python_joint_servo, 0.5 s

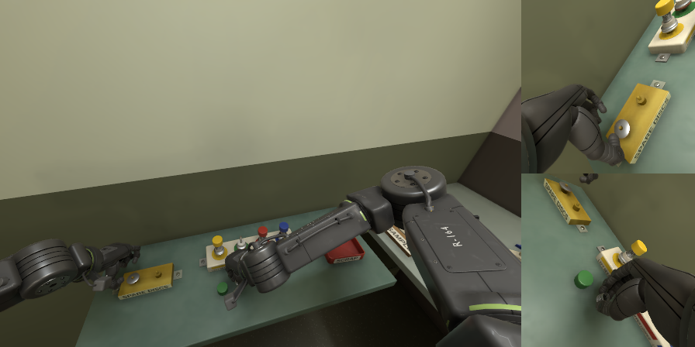R joints 89 35 -114 127 34 -65 88, 427 -43 789, 0 0 -100, 93 38 0, 8, tips 13 28 104, 20 49 105, 6 48 105, -8 34 50, -18 34 46. L joints 85 65 -101 117 56 -46 42, 504 218 817, 0 0 -100, -92 40 0, 23, tips 13 -14 90, 14 -64 92, 5 -37 62, -8 -34 55, -18 -33 50. Torso joints 626. Base. Camera 139 -23 1314, 80 -22 -56, -27 -96 0
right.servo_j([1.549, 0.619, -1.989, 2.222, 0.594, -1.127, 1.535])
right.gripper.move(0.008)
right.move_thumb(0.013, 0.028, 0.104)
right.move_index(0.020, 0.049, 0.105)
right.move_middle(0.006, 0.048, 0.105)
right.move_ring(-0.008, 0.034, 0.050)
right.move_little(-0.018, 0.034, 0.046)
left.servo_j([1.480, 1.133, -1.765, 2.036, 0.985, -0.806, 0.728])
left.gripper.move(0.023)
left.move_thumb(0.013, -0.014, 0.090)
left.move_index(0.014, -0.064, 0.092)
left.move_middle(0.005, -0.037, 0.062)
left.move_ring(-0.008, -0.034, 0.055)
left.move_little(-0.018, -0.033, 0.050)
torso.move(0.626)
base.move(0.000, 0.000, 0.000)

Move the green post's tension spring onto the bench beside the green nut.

right.servo_j([1.509, 0.611, -2.001, 2.208, 0.548, -1.125, 1.550])
right.gripper.move(0.000)
right.move_thumb(0.013, 0.033, 0.102)
right.move_index(0.019, 0.046, 0.104)
right.move_middle(0.005, 0.044, 0.103)
right.move_ring(-0.008, 0.035, 0.051)
left.gripper.move(0.024)
left.move_thumb(0.013, -0.014, 0.091)
left.move_index(0.013, -0.064, 0.092)
